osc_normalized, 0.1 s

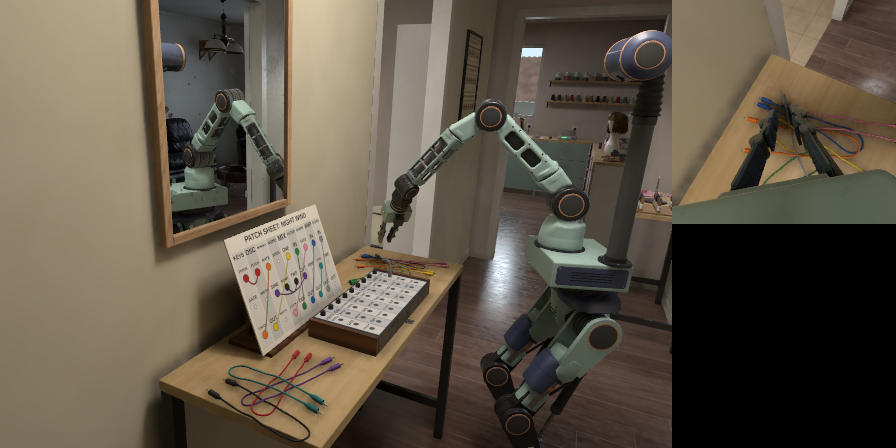R 579 -248 906, 20 -53 -82, -94 -34 -1, 24. Base. Camera 622 1502 1450, 8 -96 -28, -99 -9 3

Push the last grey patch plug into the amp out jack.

[-0.005, -0.002, -0.034, -0.025, -0.005, 0.049, 0.65, 0.000, 0.000, 0.000]
